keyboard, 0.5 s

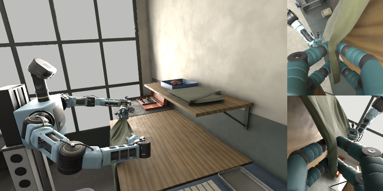R -113 485 820, -37 28 89, -45 -89 9, 0, tips 19 -8 132, 19 8 133, -19 1 130, -19 -13 131. L -203 485 1144, 5 30 -95, 36 88 30, 0, tips 19 5 132, 19 -8 132, -19 -8 133, -19 8 133. Base. Camera 589, -2 25 97, 100 8 0

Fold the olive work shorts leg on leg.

R> a1 B 2 0 0.0
